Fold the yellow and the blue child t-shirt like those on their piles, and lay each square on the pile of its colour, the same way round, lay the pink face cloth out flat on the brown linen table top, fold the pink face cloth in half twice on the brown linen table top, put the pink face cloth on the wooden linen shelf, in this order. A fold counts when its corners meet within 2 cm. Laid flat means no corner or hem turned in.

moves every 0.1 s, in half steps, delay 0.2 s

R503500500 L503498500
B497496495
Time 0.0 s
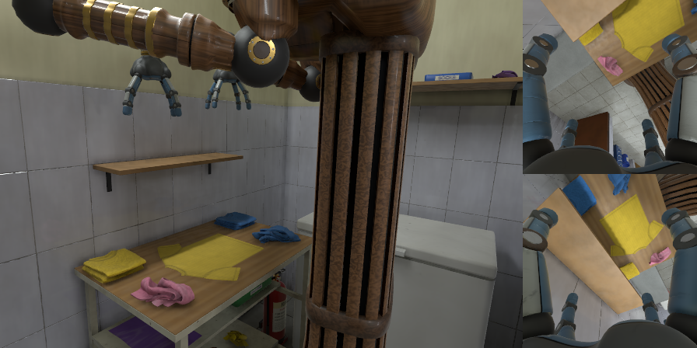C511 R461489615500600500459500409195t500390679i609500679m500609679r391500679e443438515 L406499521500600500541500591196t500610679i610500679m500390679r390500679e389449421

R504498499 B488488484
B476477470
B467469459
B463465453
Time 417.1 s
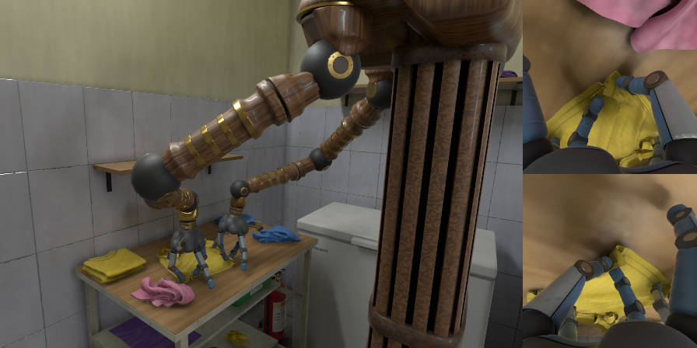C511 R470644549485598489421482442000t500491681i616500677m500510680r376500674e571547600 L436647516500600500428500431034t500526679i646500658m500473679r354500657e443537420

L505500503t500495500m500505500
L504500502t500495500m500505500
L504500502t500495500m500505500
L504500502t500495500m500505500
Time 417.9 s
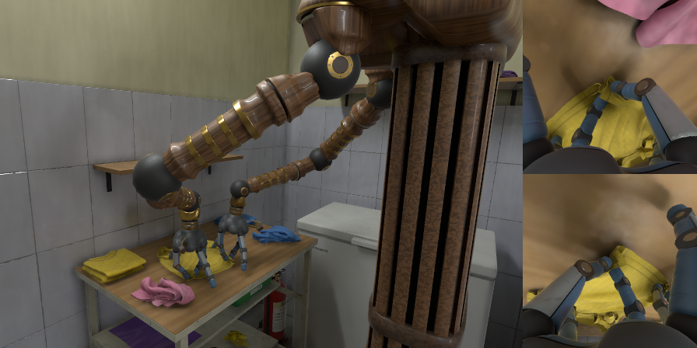C511 R470644549485598489421482442000t500491681i616500677m500510680r376500674e571547600 L438648518500600500428500431010t500514679i646500658m500485679r354500657e443537421

Lt500494500m500505500
L503500500t500494500m500506500
Lt500497499m500503499
Lt500493496i498500502m500509496r502500502
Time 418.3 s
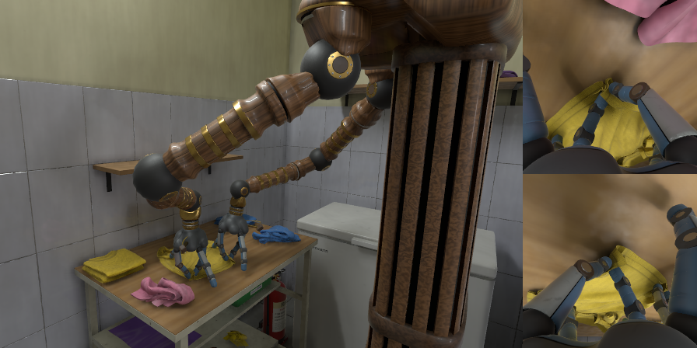C511 R470644549485598489421482442000t500491681i616500677m500510680r376500674e571547600 L438647518500600500428500431003t500510681i646500658m500488680r354500657e443537421

Lt500488493i492500506m500514492r508500506
L502502499m500515492
Li492500506r508500506
Lt500488494i492500506r508500506
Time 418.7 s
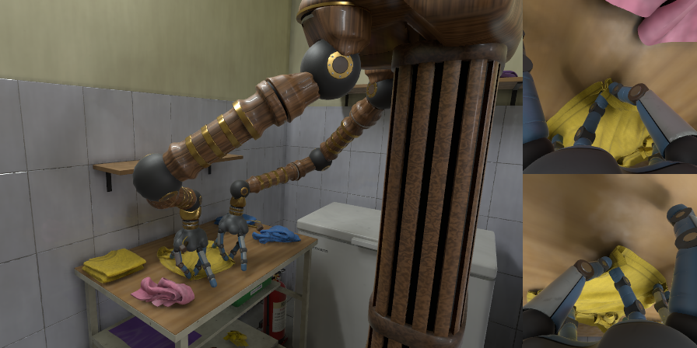C511 R470644549485598489421482442000t500491681i616500677m500510680r376500674e571547600 L438647518500600500428500431002t500510681i639500663m500488680r360500662e443537422

Li492500505r508500505
Li492500505r508500505
Li492500505r508500505
Li492500505r508500504
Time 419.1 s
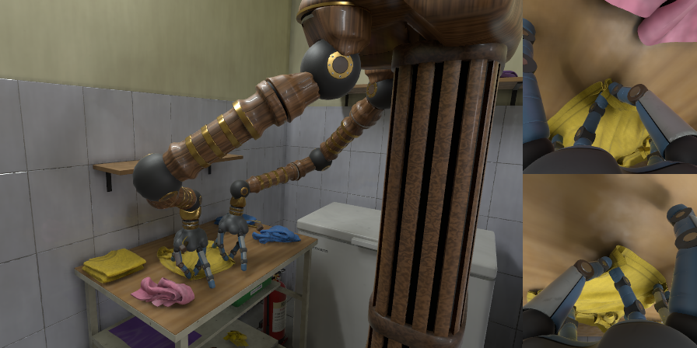C511 R470644549485598489421482442000t500491681i616500677m500510680r376500674e571547600 L438647518500600500428500431002t500510681i630500669m500488680r370500669e443537421

Li492500504r508500504
L502498499i491500504r507500504
L502492499i492500504
L502488499r504500503
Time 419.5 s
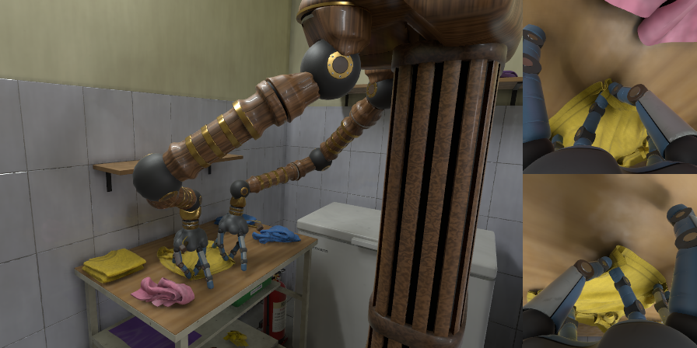C511 R470644549485598489421482442000t500491681i616500677m500510680r376500674e571547600 L438647518500600500428500431002t500510681i621500674m500488680r378500673e443537421

L502486499r505500503
L503486500
L503488500
hold
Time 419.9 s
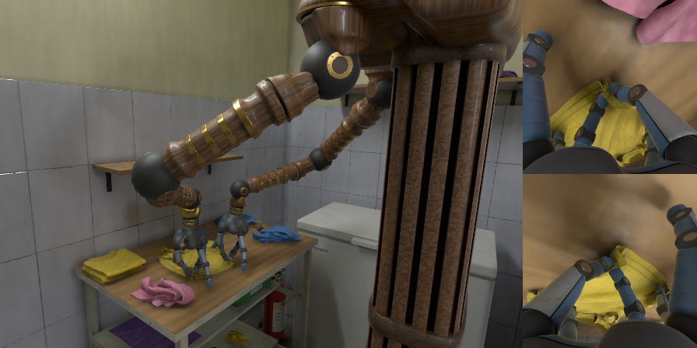C511 R470644549485598489421482442000t500491681i616500677m500510680r376500674e571547600 L438645518500600500428500431002t500510681i616500677m500488680r383500677e443536421

hold
L502498499
hold
R503496500 L502496499
R504486502 L503486500
R505476503501498502500 L504474502503498500500
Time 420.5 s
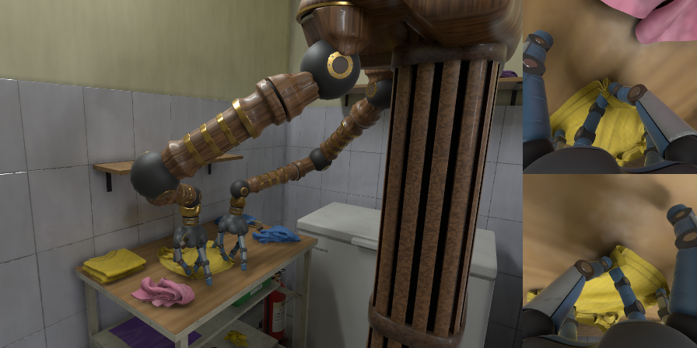C511 R470644549485598489421482442000t500491681i616500677m500510680r376500674e571547601 L438644518500600500428500431002t500510681i615500677m500488680r384500677e443536420

R505468503 L507468502504498499500
R507466502501496502500 L506466501504500499500
R507464505 L506464501504500499500
R509464505502498499500 L506462501503498498500
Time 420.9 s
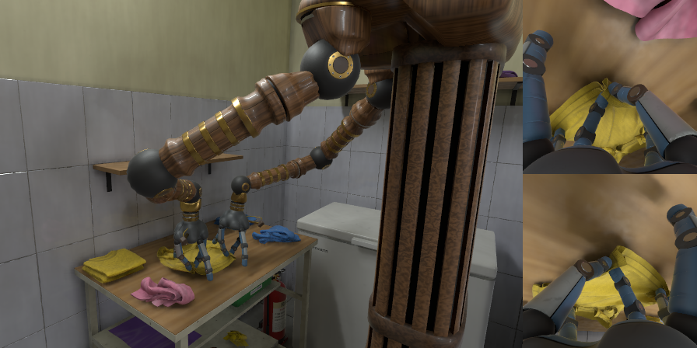C511 R471638549484598490422481440000t500491681i616500677m500510680r376500674e573544603 L439638519500600503428502430002t500510681i615500677m500488680r384500677e441534418

R508462504502496499500 L508460501505498496500
R508460504503496500500 L510458503506500498500
R508458504501496502500e498476517 L508458501506498498500
R509458505501496502500 L510456500
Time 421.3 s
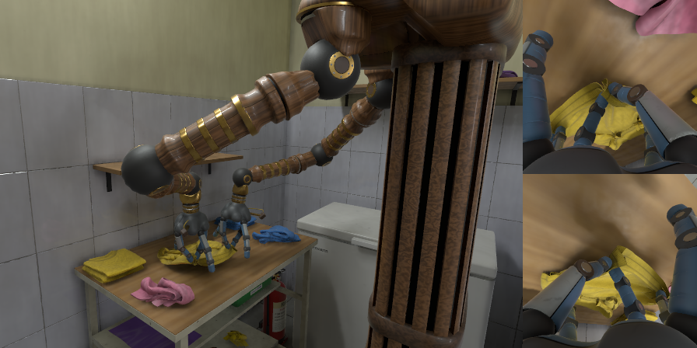C511 R472629551485598491423482438000t500491681i616500677m500510680r376500674e574541606 L440629520502600507429506430002t500510681i615500677m500488680r384500677e440532414

R511456507 L510454500505498496500
R511454504502496499500 L511454501506500498500
R510452503503496500500 L513454500506500498500
R511452504503496500500 L514452499506498498500
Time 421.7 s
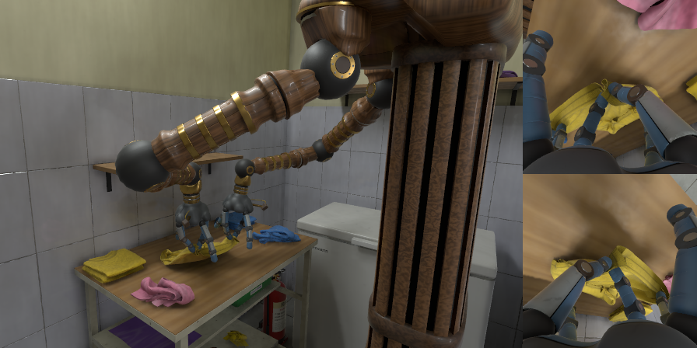C511 R474620552484598492425482436000t500491681i616500677m500510680r376500674e575536610 L442619520503599511430510429002t500510681i615500677m500488680r384500677e439529410

R512452503501496502500 L512450498505498496500
R512450506500494500500 L513448500503500498500
R514448504502494499500e496468518 L516448500502502499500
R515446503502492499500e496466518 L517448499
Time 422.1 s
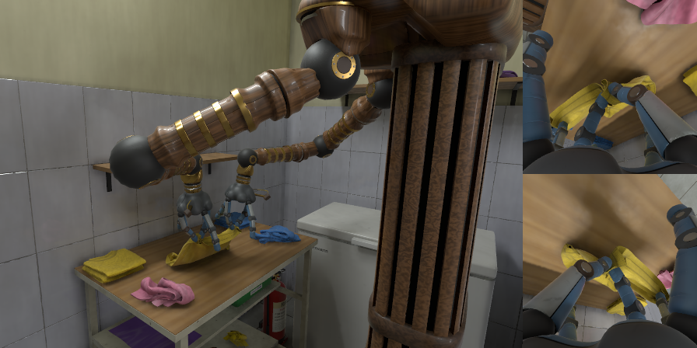C511 R476609553483598492428483433000t500491681i616500677m500510680r376500674e576531614 L445608520505599515431514429002t500510681i615500677m500488680r384500677e438526406

R515446503499492498500e500470516 L517446499499504498500
R517444502499492498500e501472514 L520444497
R520442499499492498500e501470514 L525442496499504498500
R522442498499492498500 L525442496499504498500
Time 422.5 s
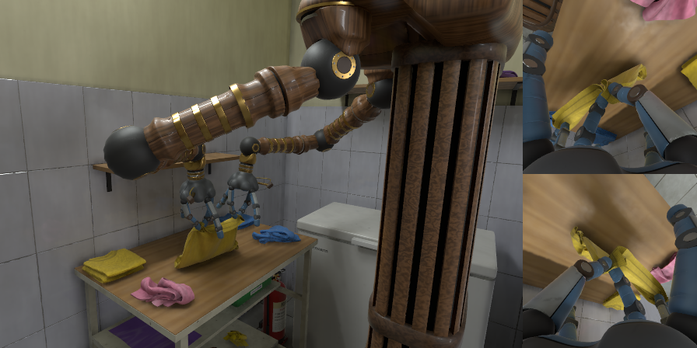C511 R479597554484598492432483429000t500491681i616500677m500510680r376500674e577524618 L448597520506599515429514431002t500510681i615500677m500488680r384500677e436521406

R523440500499492498500 L526442495499504498500
R526440497500492497500 L528440493
R526440495500492497500 L527440492499504498500
R526440495499492498500 L529440492
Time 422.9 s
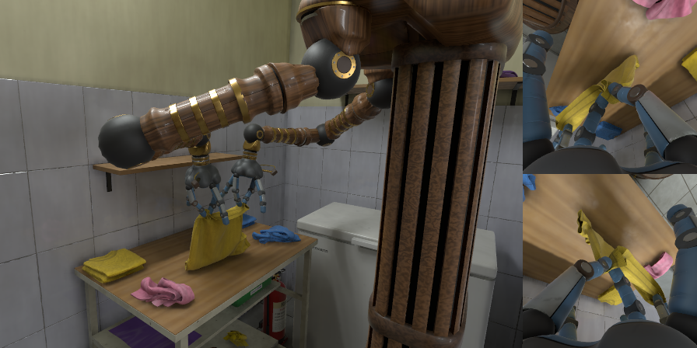C511 R484584553486599491436484425000t500491681i616500677m500510680r376500674e579518621 L454584519506599514428514432002t500510681i615500677m500488680r384500677e434515406

R528440496499492498500e504466515 L531442491499504498500
R531442494500490497500e501464514 L534442488499504498500
R531442491500490497500e502468512 L536442487499504498500
R531444491499492498500e505470509 L533444487499504498500
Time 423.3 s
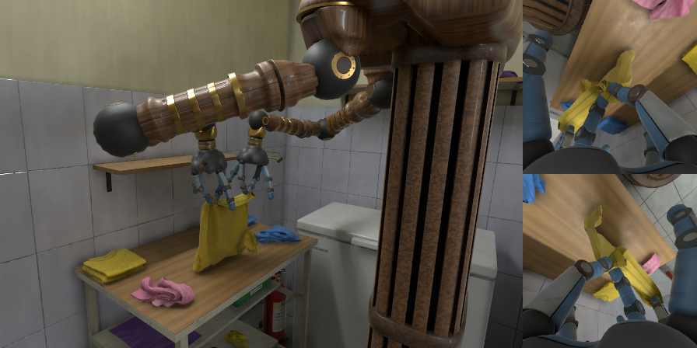C511 R490571552487599490441484421000t500491681i616500677m500510680r376500674e580511624 L460571517508599513426515434002t500510681i615500677m500488680r384500677e432509406

R531444488499492498500 L534446485499504498500
R533446487499490498500 L536448484499504498500
R533448490500490497500 L535450483499504498500
R533452487499490496500 L536452481499504498500
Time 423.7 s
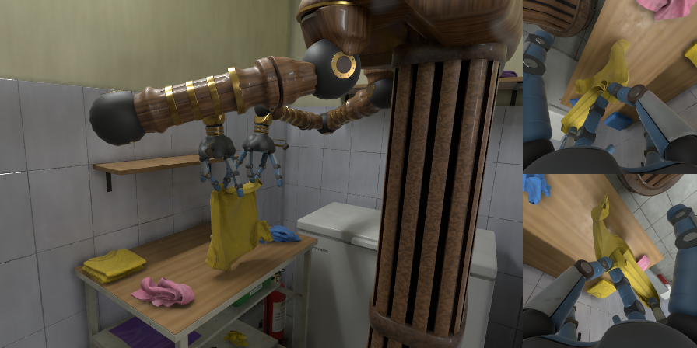C511 R497559550489599488446484417000t500491681i616500677m500510680r376500674e582504627 L468559513508599513424514436002t500510681i615500677m499488680r384500677e430503407

R539452482498488497500 L541452478498506497500
R544450478498488497500 L546452474498510497500
R552450472498486497500 L552452469499510496500
R557450465498484497500e503476508 L558450464498510494500
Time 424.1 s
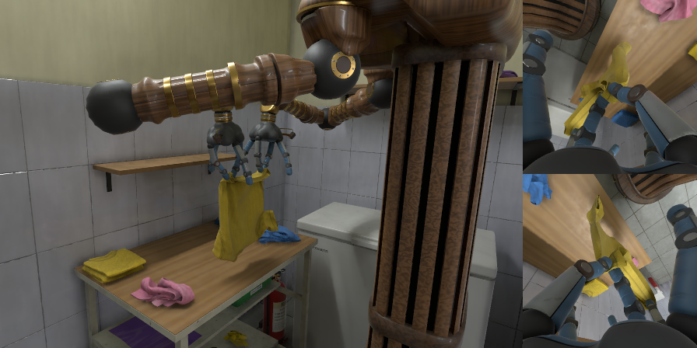C511 R505548547491599487453484413000t500491681i616500677m500510680r376500674e583499628 L476548509510599511421515440002t500510681i615500677m499488680r384500677e429498407

R558452464496486495500e503474508 L560452463496510495500
R557456465496486495500e502478506 L560456463496510495500
R552462469496484495500 L555462467496510495500
R544470472496484495500 L546470471496510495500
